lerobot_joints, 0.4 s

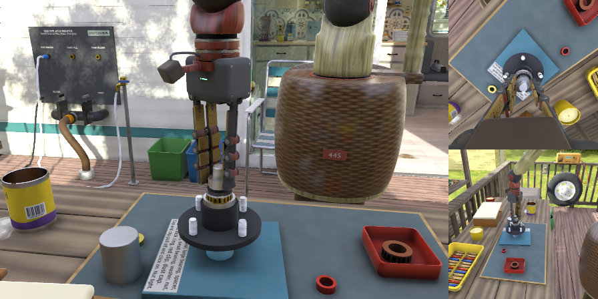R joints 17 29 26 82 0 42 -167, 634 -184 173, 1 0 -100, 50 87 0, 32. Torso joints 266. Camera 1137 -26 400, -90 -27 -34, -28 96 -1
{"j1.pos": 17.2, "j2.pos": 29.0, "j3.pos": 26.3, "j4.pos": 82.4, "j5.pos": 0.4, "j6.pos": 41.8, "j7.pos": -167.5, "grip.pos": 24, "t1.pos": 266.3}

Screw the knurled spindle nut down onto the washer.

{"j1.pos": 17.1, "j2.pos": 29.1, "j3.pos": 26.5, "j4.pos": 82.2, "j5.pos": 0.1, "j6.pos": 41.7, "j7.pos": -122.0, "grip.pos": 16, "t1.pos": 266.3}
